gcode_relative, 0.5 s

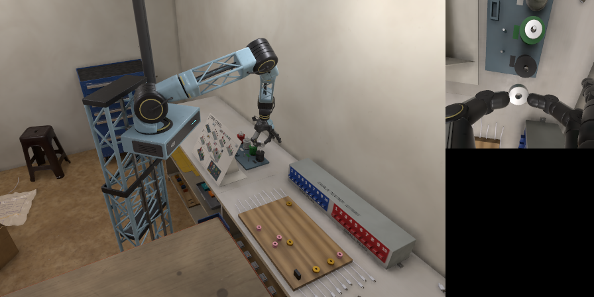R 407 592 156, -1 -1 -100, 62 79 -2, 27, tips 0 -28 158, 30 111 168, 0 22 161, -30 110 168. Base. Camera 758 -1016 1156, -30 79 -53, 94 34 -2

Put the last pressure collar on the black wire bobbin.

G91 G1 X-13.7 Y25.4 Z-31.0 A0.0 B0.0 C0.0 S12.7
